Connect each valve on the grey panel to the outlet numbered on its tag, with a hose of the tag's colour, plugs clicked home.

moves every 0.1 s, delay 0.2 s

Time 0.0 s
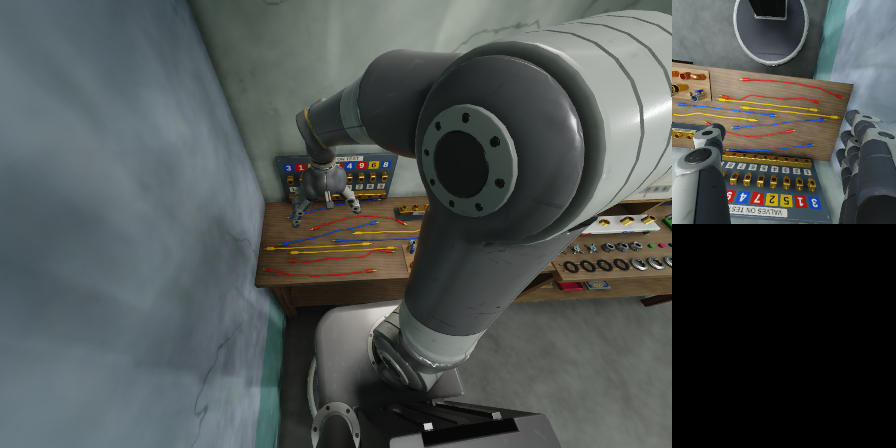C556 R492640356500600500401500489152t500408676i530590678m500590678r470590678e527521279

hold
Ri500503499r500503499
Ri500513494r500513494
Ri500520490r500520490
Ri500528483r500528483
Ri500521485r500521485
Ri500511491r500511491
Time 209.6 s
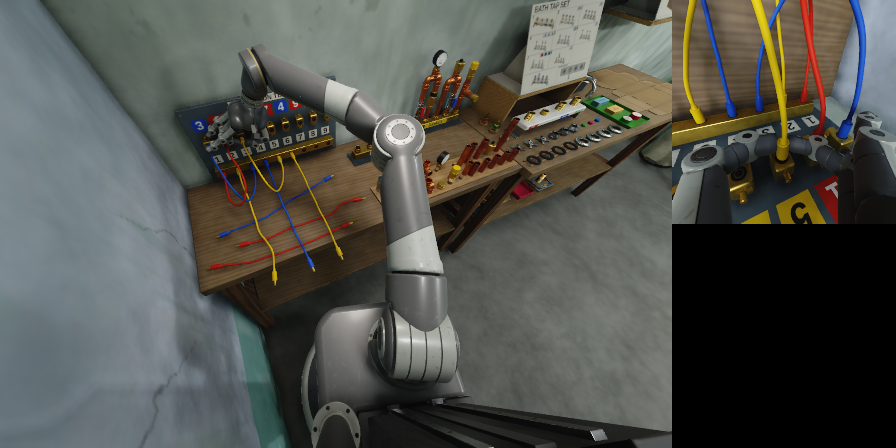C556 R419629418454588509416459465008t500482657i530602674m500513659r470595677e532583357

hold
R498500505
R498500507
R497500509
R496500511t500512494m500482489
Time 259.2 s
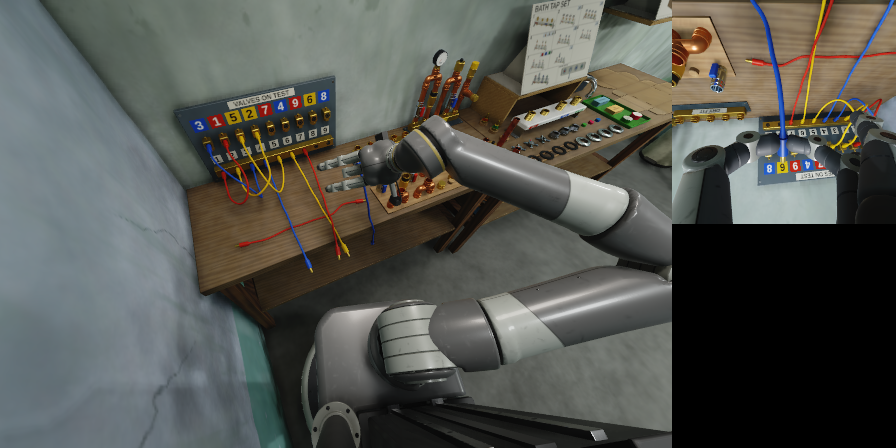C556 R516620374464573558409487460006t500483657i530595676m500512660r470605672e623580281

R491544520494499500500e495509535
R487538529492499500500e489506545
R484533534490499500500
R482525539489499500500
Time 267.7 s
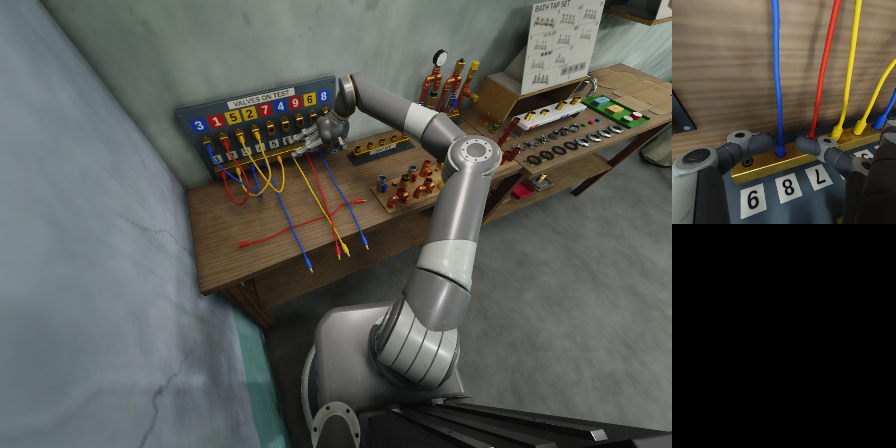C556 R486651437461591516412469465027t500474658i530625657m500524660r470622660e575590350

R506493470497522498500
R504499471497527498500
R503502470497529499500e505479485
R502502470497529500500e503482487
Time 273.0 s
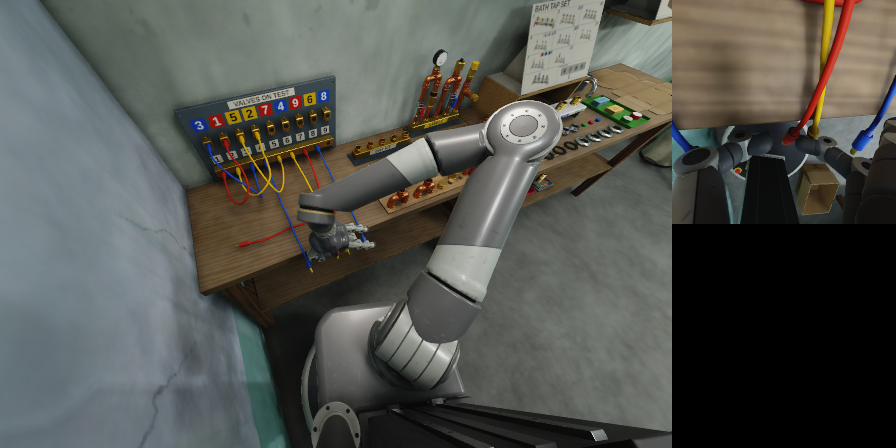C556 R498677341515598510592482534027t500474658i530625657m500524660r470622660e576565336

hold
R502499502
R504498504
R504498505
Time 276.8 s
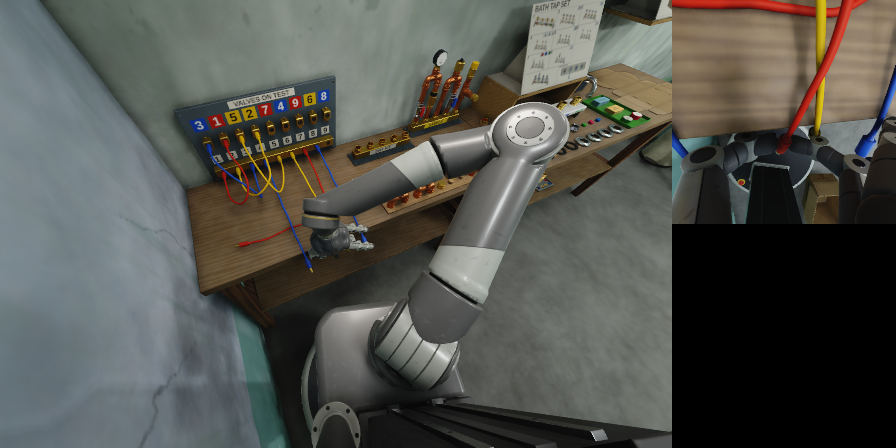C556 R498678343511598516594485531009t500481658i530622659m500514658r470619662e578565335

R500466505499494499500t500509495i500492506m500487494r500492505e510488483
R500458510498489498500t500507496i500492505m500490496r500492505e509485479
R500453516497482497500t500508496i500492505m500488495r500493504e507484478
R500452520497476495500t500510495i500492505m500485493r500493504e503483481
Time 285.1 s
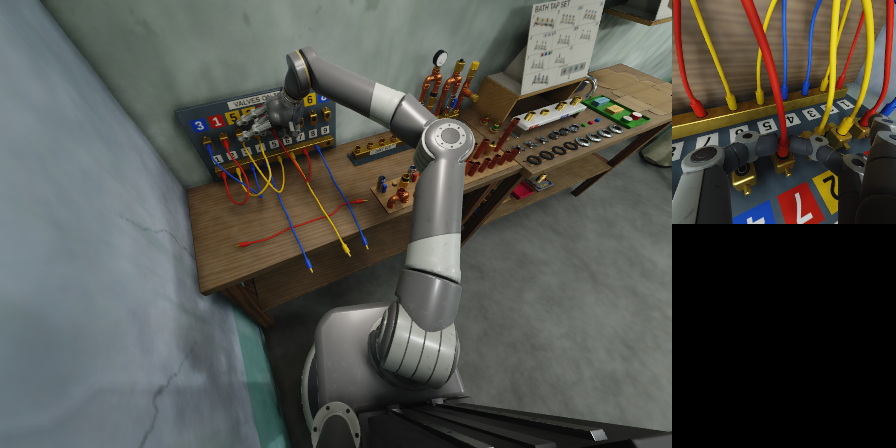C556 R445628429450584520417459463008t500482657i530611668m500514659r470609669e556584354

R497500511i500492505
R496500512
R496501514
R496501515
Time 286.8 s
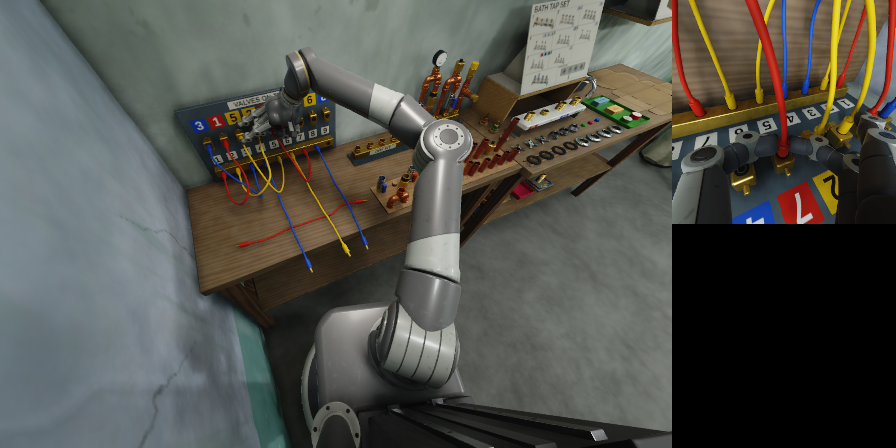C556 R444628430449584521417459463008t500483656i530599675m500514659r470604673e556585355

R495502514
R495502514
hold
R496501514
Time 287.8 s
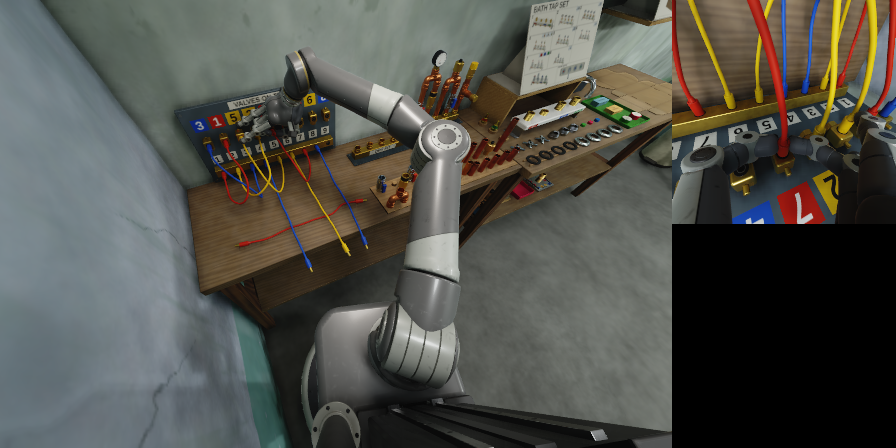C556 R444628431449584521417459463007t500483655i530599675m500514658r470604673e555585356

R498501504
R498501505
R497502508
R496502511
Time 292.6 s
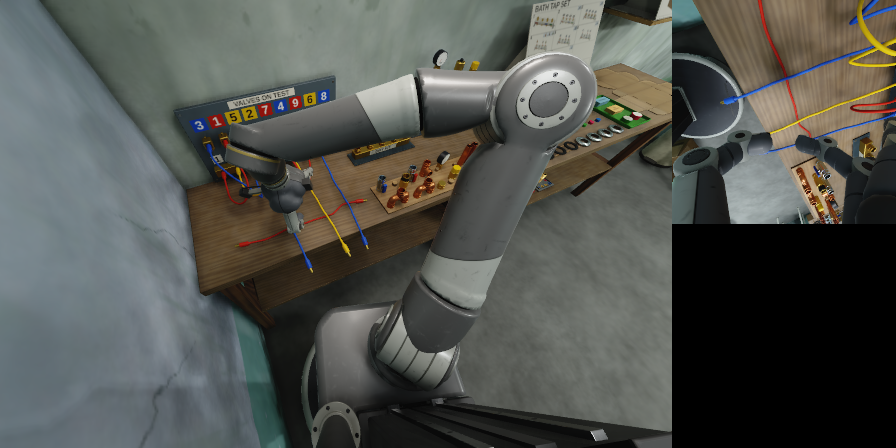C556 R474633350514596525501474597027t500474658i530624657m500524660r470619662e560542322

R506518476499529504500
R504520479500529504500e498505509
R503522481500529504500e499508511
R503523483500529504500e498508510
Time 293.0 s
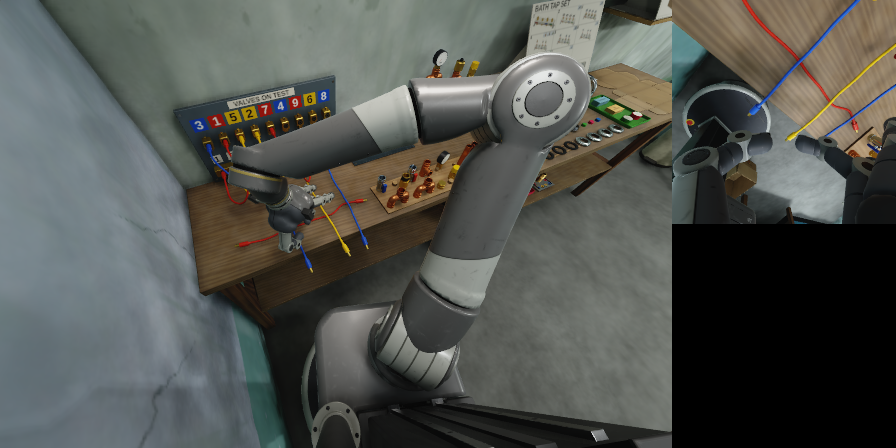C556 R477641338518597517545477586027t500474658i530624657m500524660r470619662e559543323

R503524482501529504500e498507509
R502525484502527504500e497507509
R502528487502522503500e495508511
R501527491501514502500
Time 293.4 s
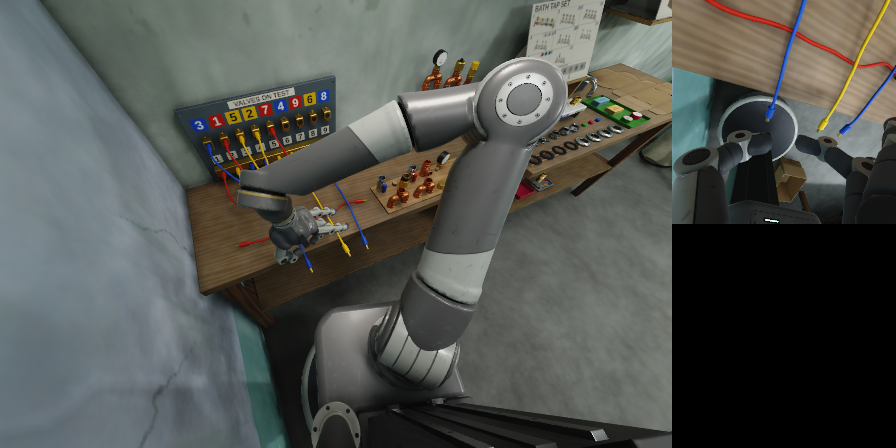C556 R479651330518598510579479558027t500474658i530624657m500524660r470619662e558546328

R500522496500506501500
R500514499500502501500
hold
hold
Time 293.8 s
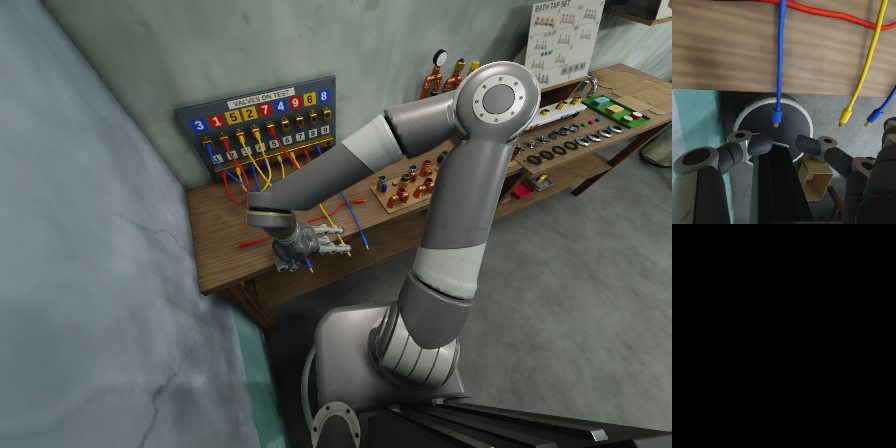C556 R479662327518598508589480542027t500474658i530624657m500524660r470619662e554549332

hold
hold
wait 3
R499507501500501500500
R497514503500502501500
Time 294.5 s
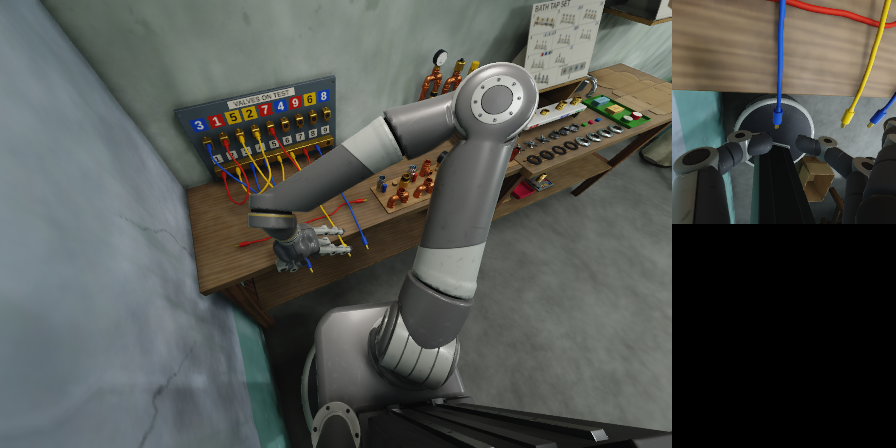C556 R479663327517598508589481542027t500474658i530624657m500524660r470619662e554550333

R496520505501502502500
R496523506501503502500e491512513
R497521506e492512513
R498517506e494509509
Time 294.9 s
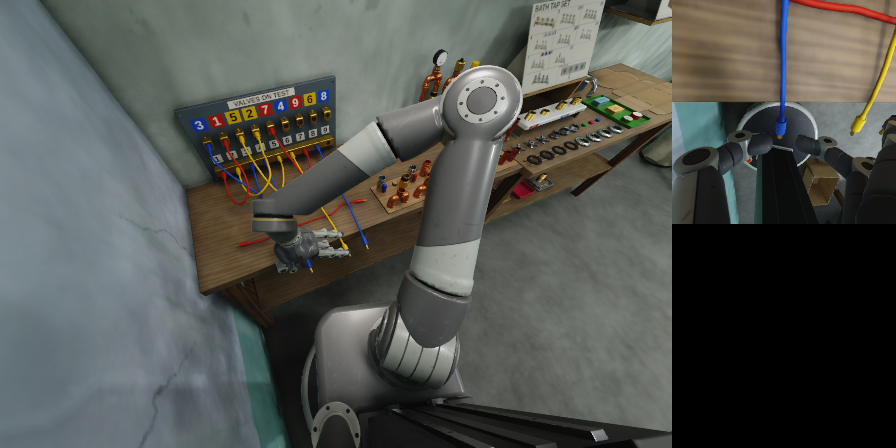C556 R478669328516598508590482539027t500474658i530624657m500524660r470619662e552552335

R500511505e497506506
R500507504
hold
hold
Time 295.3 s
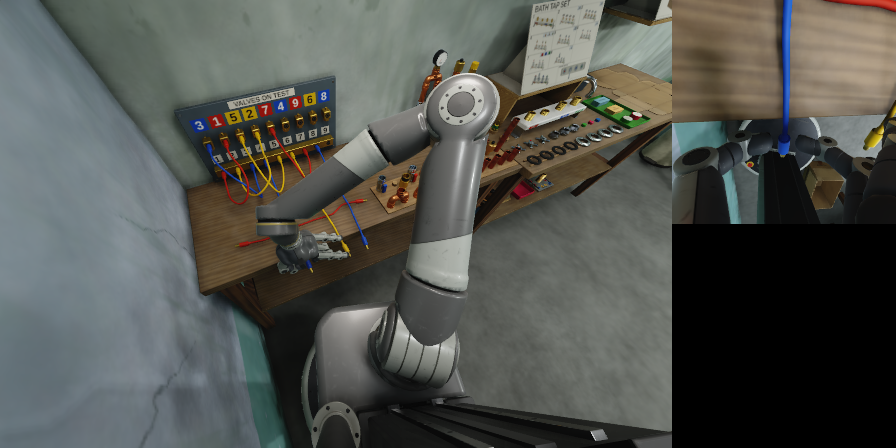C556 R477676331515598508591483538027t500474658i530624657m500524660r470619662e549556340

hold
hold
hold
hold
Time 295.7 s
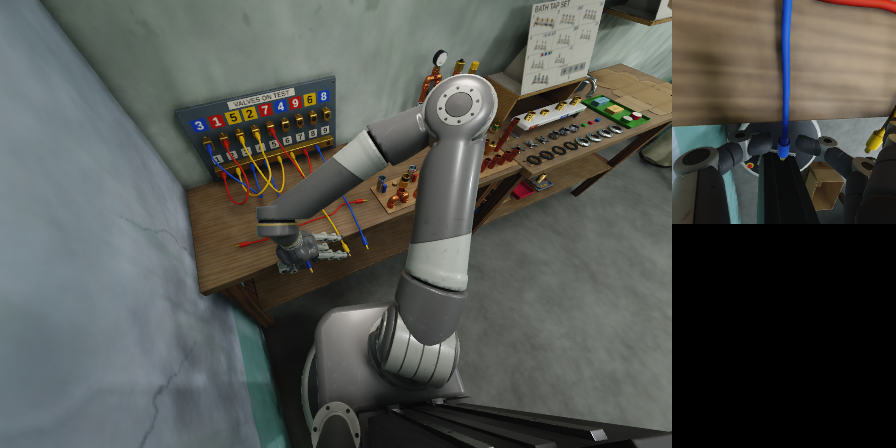C556 R477677331515598508591483538027t500474658i530625656m500524660r470619662e549557340

Ri500499501
hold
hold
hold
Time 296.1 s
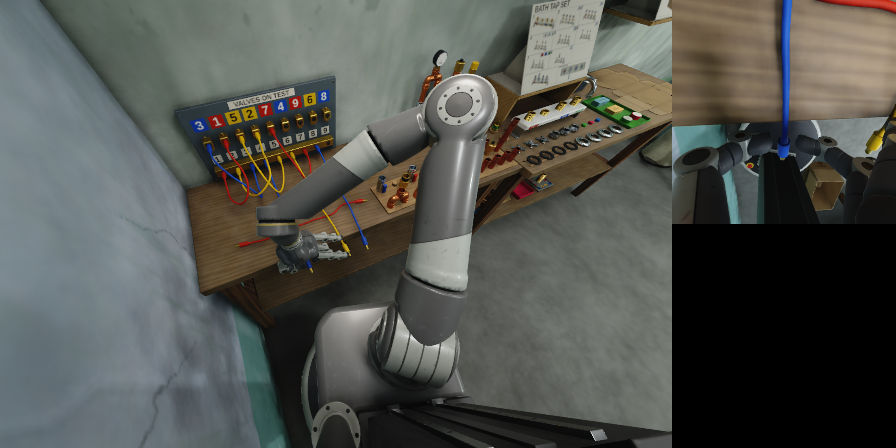C556 R477677331515598508591483538027t500474658i530625657m500524660r470619662e549557340

R500500500503499502500t500505500m500495500
R500499500505499503500
R500499500503499502500m500495500
Rt500503500m500495500
Rt500503500m500495500
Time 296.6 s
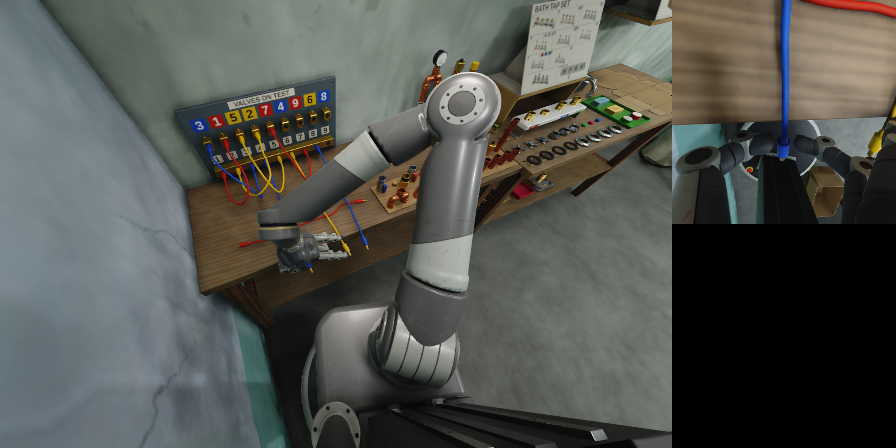C556 R477677331513598513591483538021t500477658i530625657m500521660r470619662e549555339

Rt500503500m500495500
Rt500504500m500495500
R500499500t500501499m500497499
R500496500t500505496i500495504m500490494r500503498
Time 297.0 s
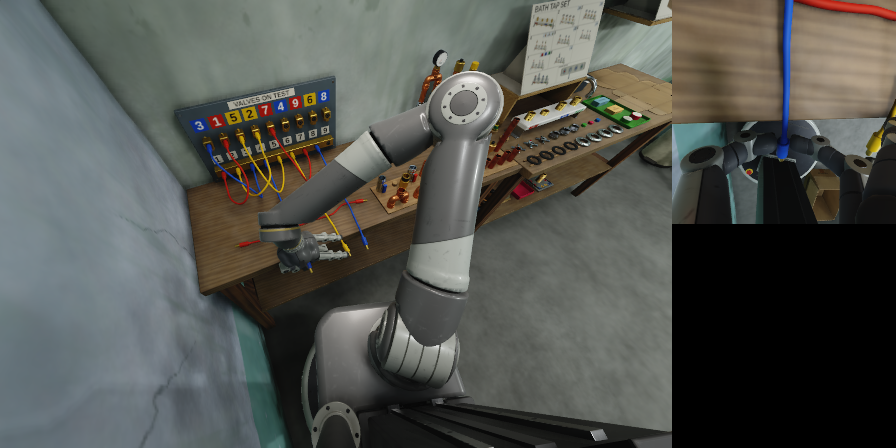C556 R477677331513598513591483538013t500480658i530624657m500516660r470619662e549555339

R500493500t500510493i500493506m500483489r500499501
R500486500t500511493i500492506m500481488r500495504
R500477500500499500500t500512494i500492506m500481489r500492506
R501466502500495499500i500492506r500492506e515487484
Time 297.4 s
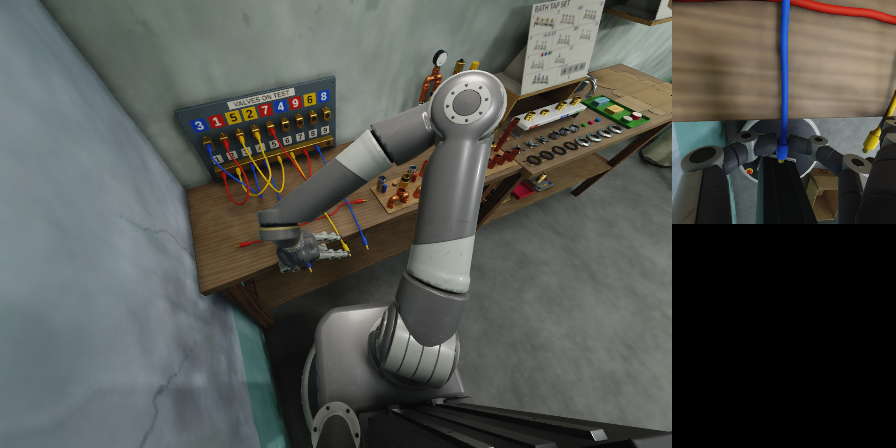C556 R477675331513598513591483538009t500481657i530621660m500513659r470620661e550554338

R502459506499489498500i500492505r500493505e519487481
R503454509498482497500i500492505r500493504e520486478
R503451511498476496500i500492505r500496503e519487478
R503451513498472495500i500492505r500496502e517489479
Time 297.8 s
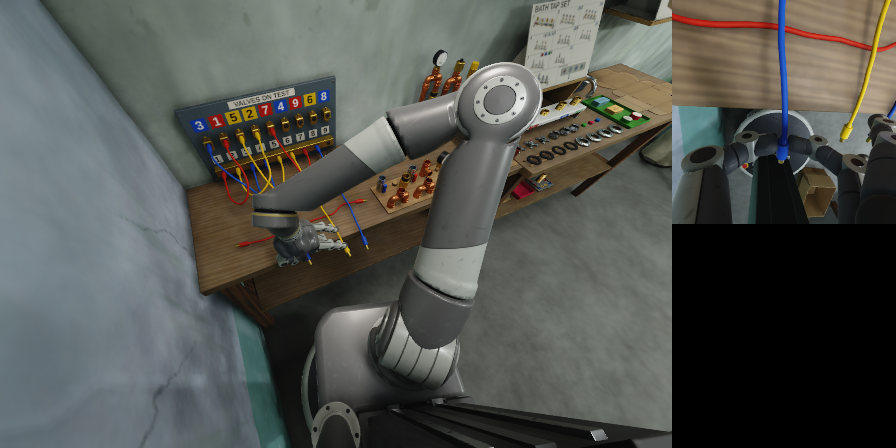C556 R477661332512598514587483546008t500482657i530611668m500513659r470611668e556549331

R504452514498471495500i500492505r500496502e514490480
R504453513499472495500i500493504r500500499e512491482
R503457514500472495500e509492485
R501470518501472494500e504496491
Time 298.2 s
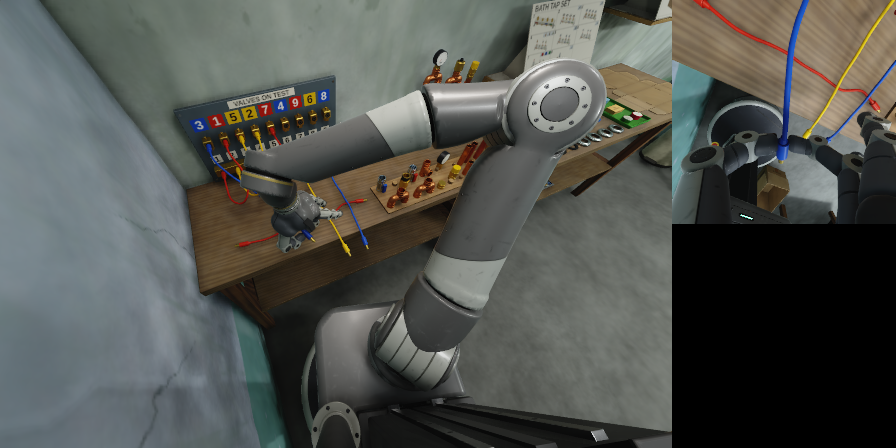C556 R479639338512598516561480577008t500482657i530601673m500513659r470602674e565543321

R500483521501472494500
R499493523501472495500
R499498524502472496500
R498500524503472496500
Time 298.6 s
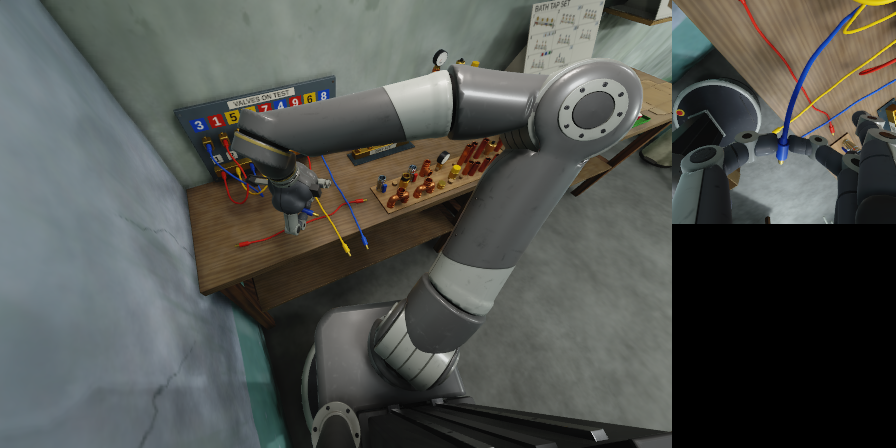C556 R479625345511597522521476595008t500482657i530597676m500513659r470601674e568542317

R498500524504472496500
R498499525504472497500e511508505
R499498524504472497500e513511506
R499497524504472498500
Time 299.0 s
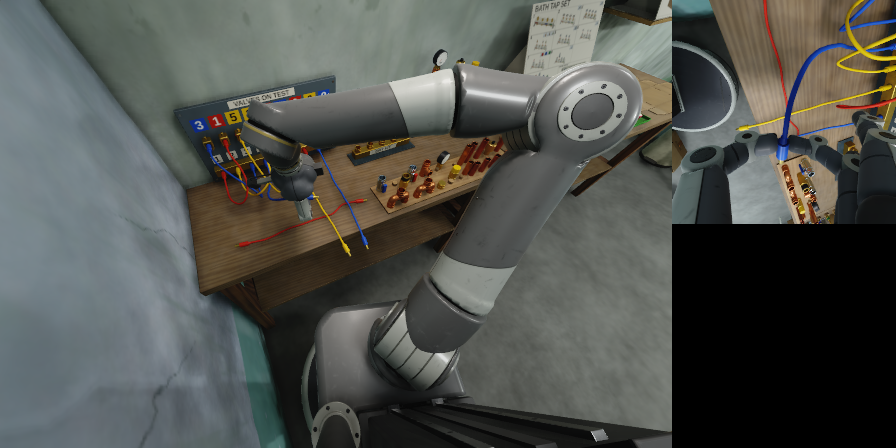C556 R478625356507595529478473594008t500482657i530597676m500513659r470602674e570543318

R498496524505472498500
R498495524505472499500
R498495524505472499500
R499495524505472500500
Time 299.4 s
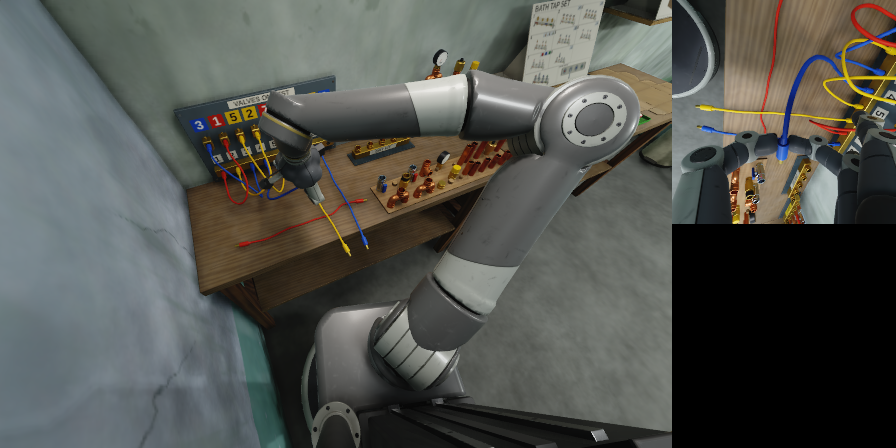C556 R477623367496593536440469574008t500482657i530597676m500513659r470602674e576548320

R498495526505472500500e520523510
R497495530505472501500
R495496532504472501500
R494495534504472502500
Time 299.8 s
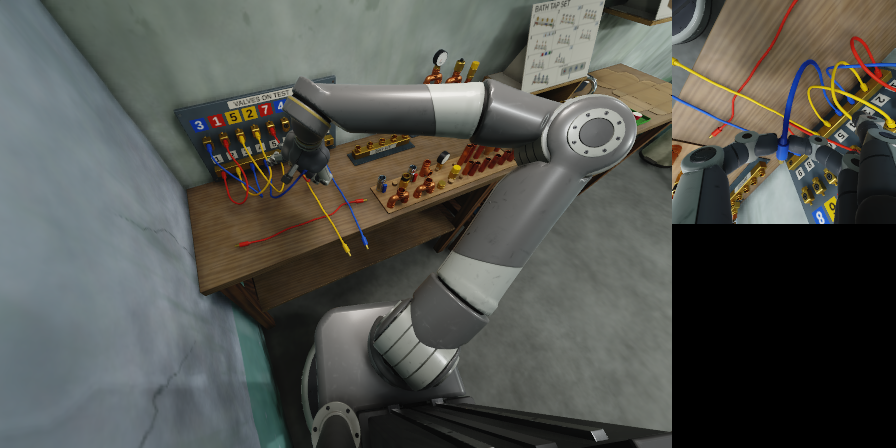C556 R476621378481591537414466539008t500482657i530597676m500513659r470602674e584556323

R493495536505472503500e506530520
R494495537505472503500e502532522
R493496536504473503500e495529523
R491499534503478503500e489524522
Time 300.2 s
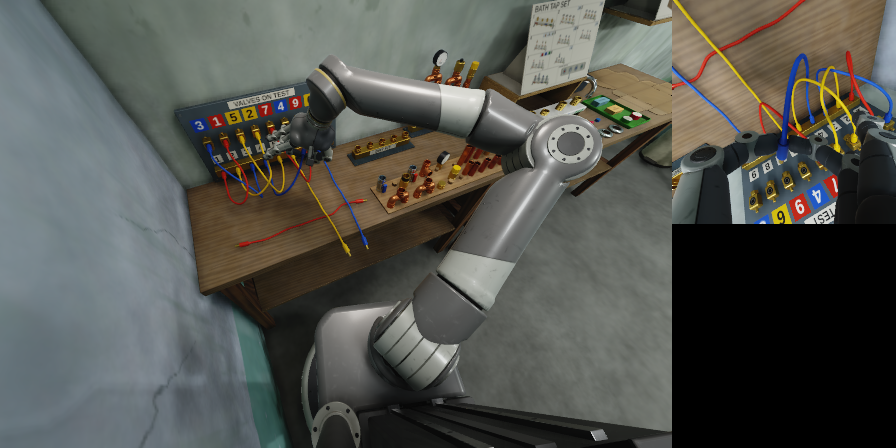C556 R473619393463588531407462497008t500482657i530597676m500513659r470602674e588568330

R490504532502484502500e485519521
R489508530502492501500e483514518
R489512527501498501500
R491510520
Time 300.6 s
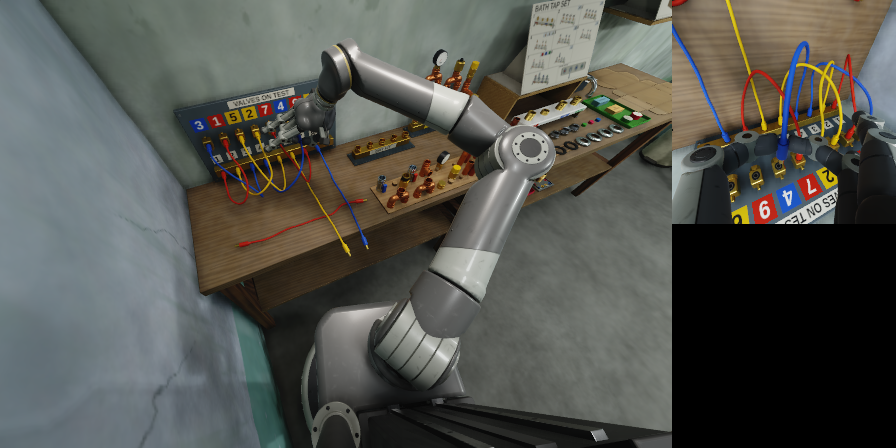C556 R469619408451585519416459465008t500482657i530597676m500513659r470602674e583579340

R495507513501500500500
R498503505
hold
hold
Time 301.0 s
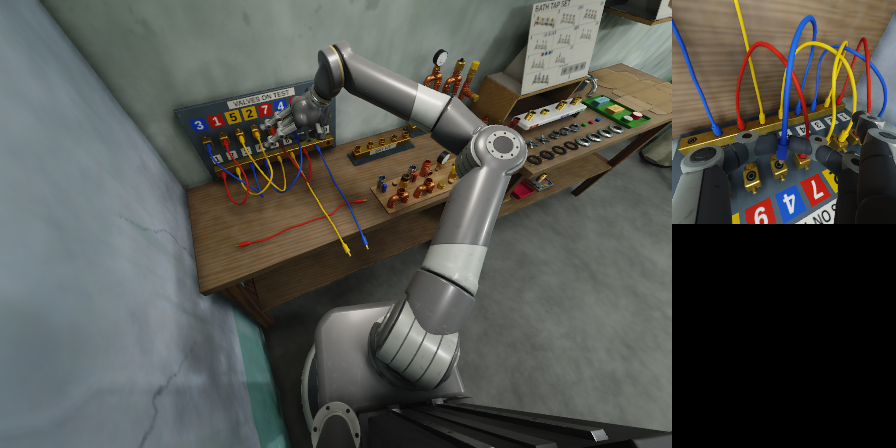C556 R465623418450585518417459462008t500482657i530597676m500513659r470602674e577582346

R500499500
hold
hold
hold
R497502506498499499500
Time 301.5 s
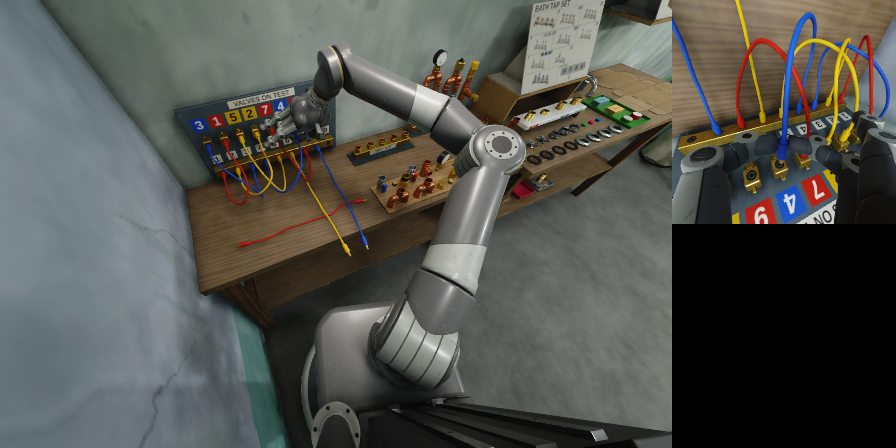C556 R465623418450585519417459462008t500482657i530597676m500513659r470602674e577582346

R493504514497498499500
R488506521496497498500
R488506524495496498500
R488506521497497498500
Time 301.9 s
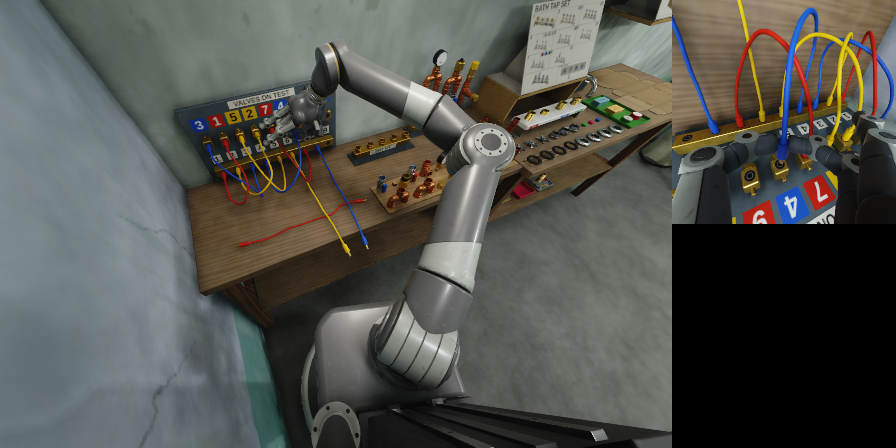C556 R463625422451586515417459462008t500482657i530597676m500513659r470602674e573582348

R490507515499499499500e478507510
R492505510
R494504508
R496503507
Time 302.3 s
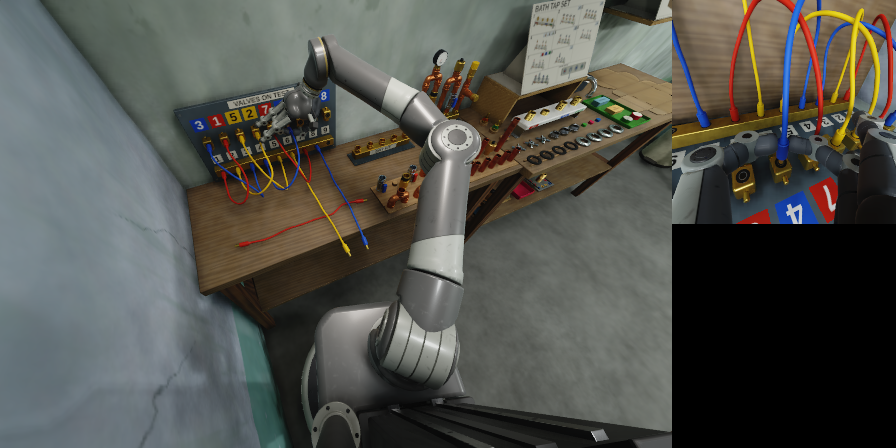C556 R459627430452587509418459460008t500482657i530597676m500513659r470602674e560584354

R496502506
R497501506
R498500506
R497500507
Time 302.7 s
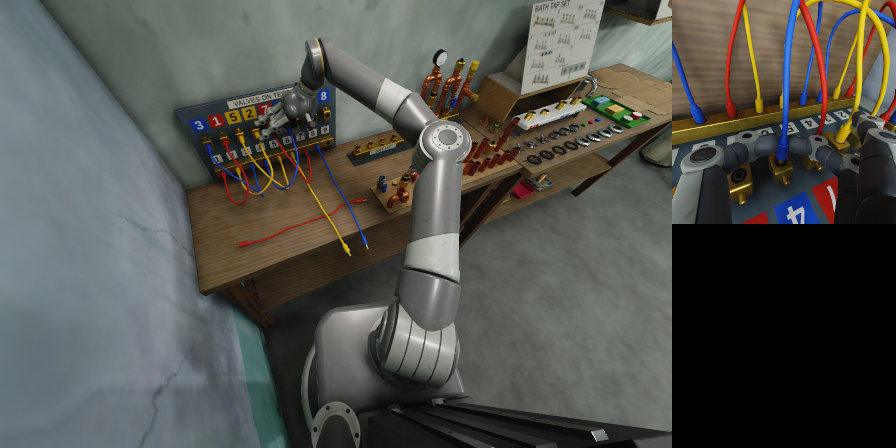C556 R457629433452587509418459461008t500482657i530597676m500513659r470602674e556586355

R497500506
R498499505
hold
hold
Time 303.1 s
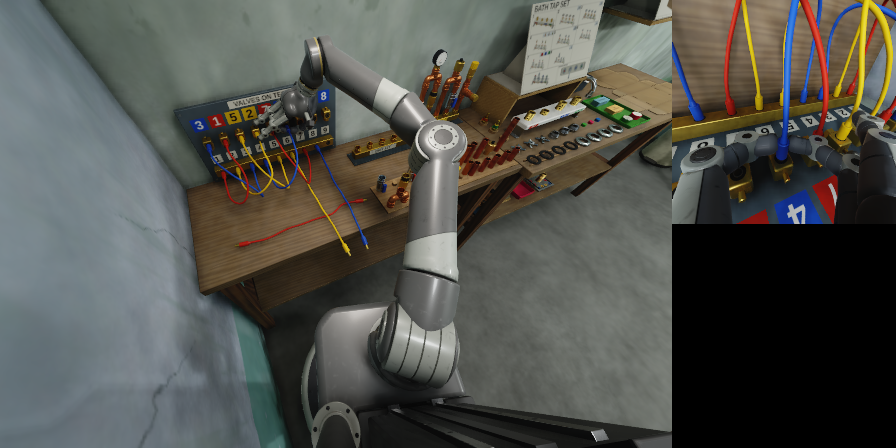C556 R456628435452587510418459461008t500482657i530597676m500513659r470602674e554586356

R498500506
R497500508
R496500510
R495501512
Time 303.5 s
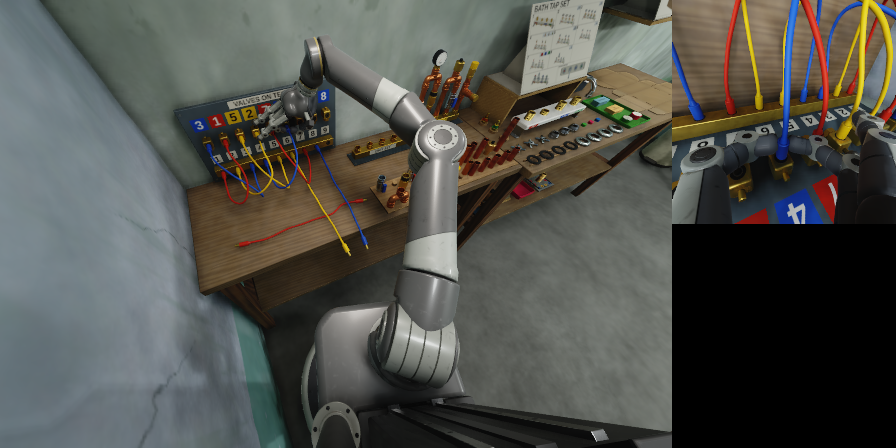C556 R456628435452587510418459461008t500482656i530597676m500513659r470602674e553586356

R495501510
R496499510
R495500511
hold
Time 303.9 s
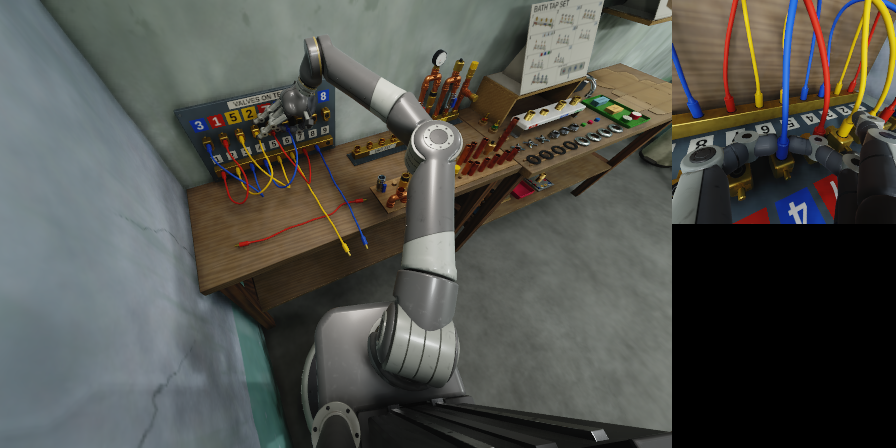C556 R455628437452587510418459461008t500482656i530597676m500513658r470602674e551586357

R496500510
hold
Rt500509496m500485492r500505497
R497500505t500503499m500495498r500502499
R499500501t500499500m500501500r500500501
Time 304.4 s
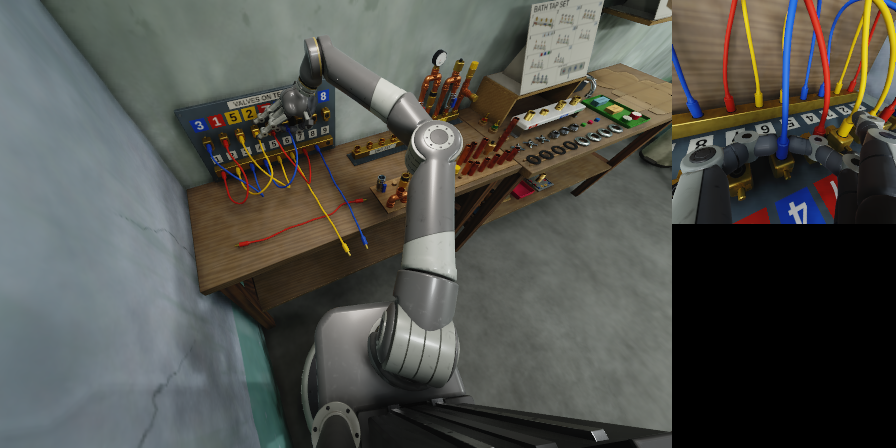C556 R455628437452587510418459461008t500482656i530597676m500513658r470602674e552586357

R499500501499499499500t500498500m500502500
Rt500497500m500503500
Rt500496501m500503500r500498502
Rt500496501i500505497m500505500r500502499
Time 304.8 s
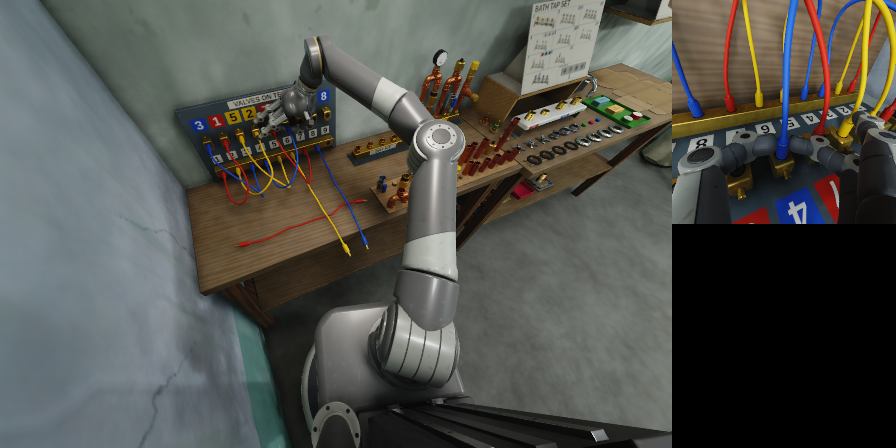C556 R455628436452587510418459461012t500480657i530597676m500515659r470601674e553585356

Rt500497500r500504498
Rt500500499r500505497
R501500499t500499500i500506497m500503500r500504498
R502499496t500498501i500513492m500503501r500508494
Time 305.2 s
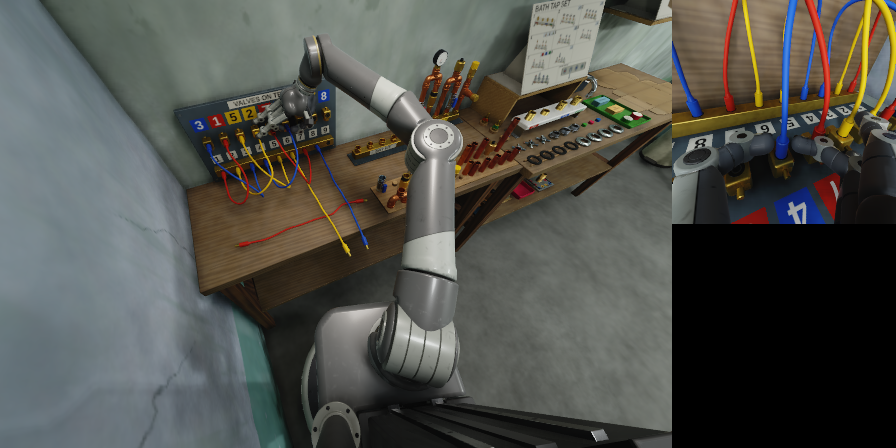C556 R455628436452587509418459461020t500476657i530601673m500520659r470602674e552585356

R504496492i500516489m500503501r500514490
R507492485i500515489r500511492e517497495
R511488479i500511491r500512491
R516481476501500498500i500507494m500501500r500509493
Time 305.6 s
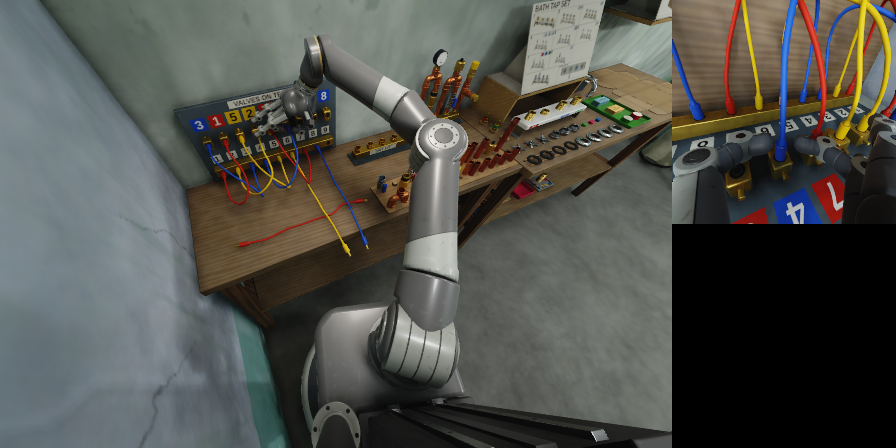C556 R457627433453587509418459461025t500475657i530615665m500523660r470613666e554585355

R520474475501501497500r500507494
R527476476501507496500i500502498r500504496
R534483481501513495500e530479477
R542492486501520495500e532481475
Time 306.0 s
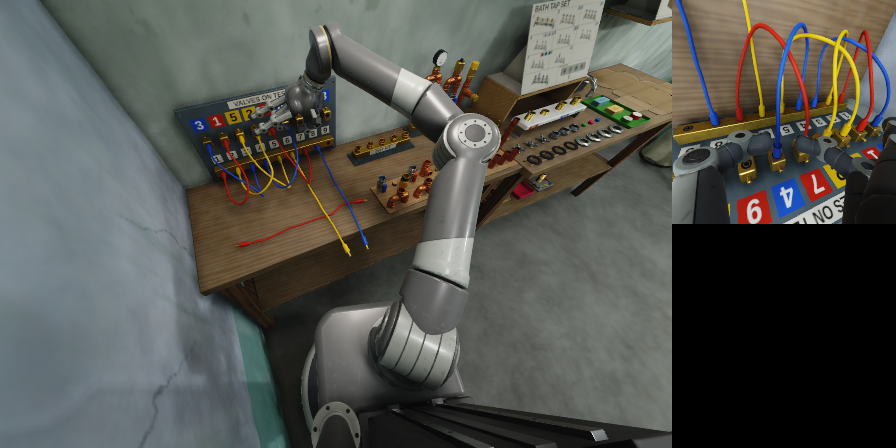C556 R464619423455589512415463462026t500474658i530623658m500524660r470623658e565578350

R546500490501525495500i500501500e531480471
R545506490500527495500e524480472
R540510488499528495500e517480474
R534515486499528494500e510481478
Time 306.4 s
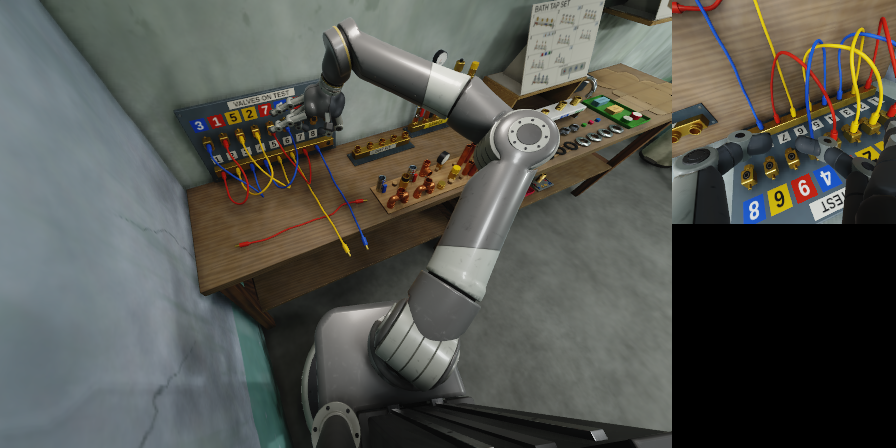C556 R483616417469591527405470491027t500474658i530625656m500524660r470624657e579569338

R531518484499528494500
R529519484498528495500
R529519484498528495500
R529520484497528495500e494486491
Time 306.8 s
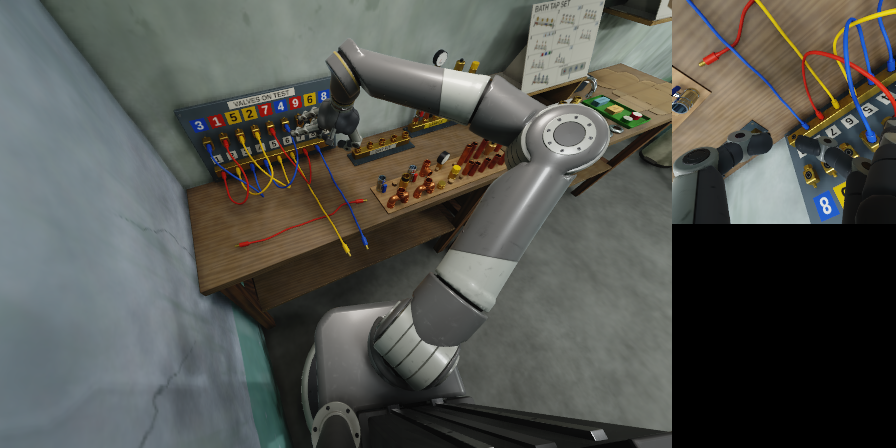C556 R499623411489593535408477533027t500474658i530625657m500524660r470624657e585561327

R528520483497528495500e494490495
R525523482496528496500e492492498
R520526480496528496500e490495502
R515531477495528496500e489500508
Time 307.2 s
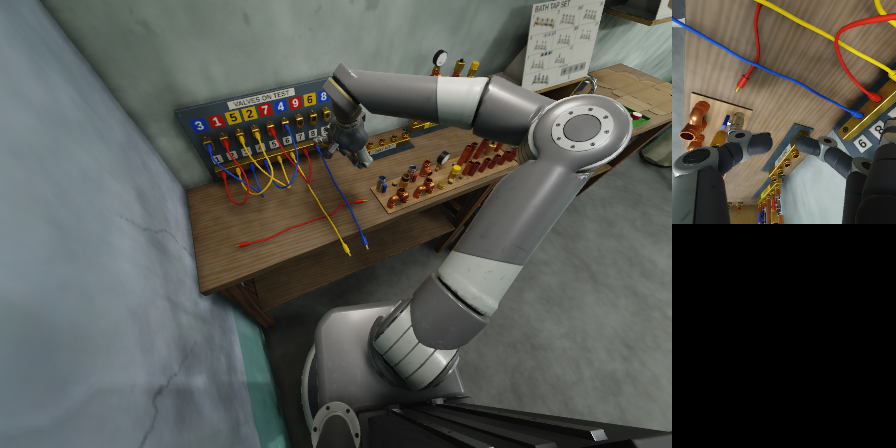C556 R512633403511594531430485570027t500474658i530625657m500524660r470624657e583555322

R511534477495527497500e491504512
R508536480496522498500e494509514
R505536485497516499500e497513515
R502529491498509499500e499512512
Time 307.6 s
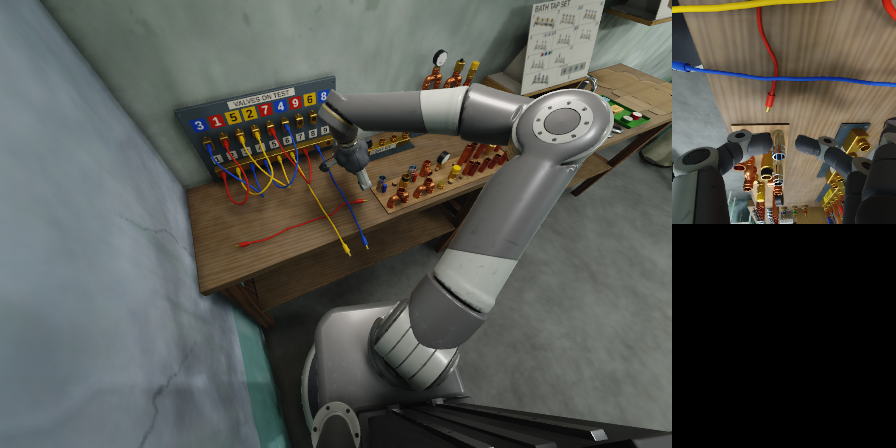C556 R519647393525595517464492593027t500474658i530625657m500524660r470624657e579555325

R501519497499503500500
R500509499500501500500
R500502500
hold
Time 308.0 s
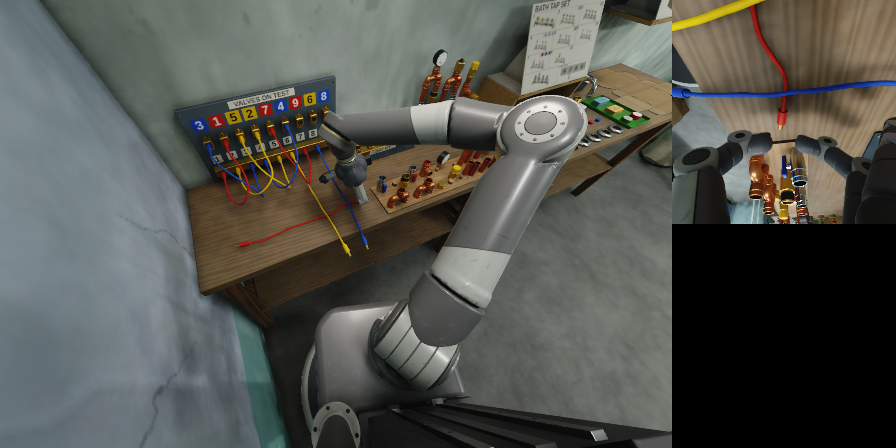C556 R520658390528595512476495597027t500474658i530625657m500524660r470624657e579560330

hold
hold
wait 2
R500510500
R500520500
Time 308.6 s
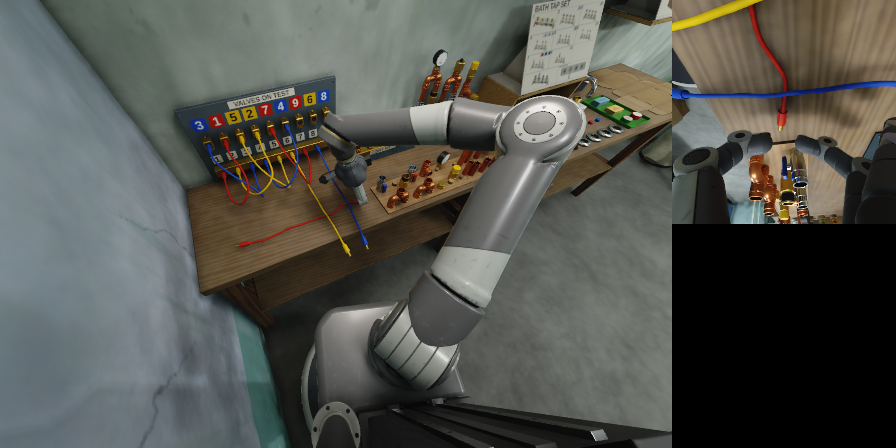C556 R520658390528595512476495597027t500474658i530625657m500524660r470624657e579560331

R500525500
R499525500e503515510
R500520500
R500513500
